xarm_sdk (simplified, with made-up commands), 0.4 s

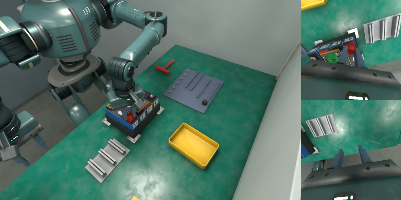R 399 -371 992, 0 0 -100, 8 -100 0, 46. L 461 -79 923, 0 -1 -100, -44 -90 1, 21. Base. Camera 791 -312 1425, -47 49 -73, 76 65 -4
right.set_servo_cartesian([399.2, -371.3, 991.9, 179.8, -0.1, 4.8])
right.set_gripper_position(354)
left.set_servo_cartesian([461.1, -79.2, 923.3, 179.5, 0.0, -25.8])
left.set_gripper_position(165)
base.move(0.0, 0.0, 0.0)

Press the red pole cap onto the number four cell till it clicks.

right.set_servo_cartesian([400.1, -371.7, 991.5, 179.8, 0.0, 4.8])
left.set_servo_cartesian([461.2, -79.1, 926.4, 179.4, 0.3, -25.8])
left.set_gripper_position(0)
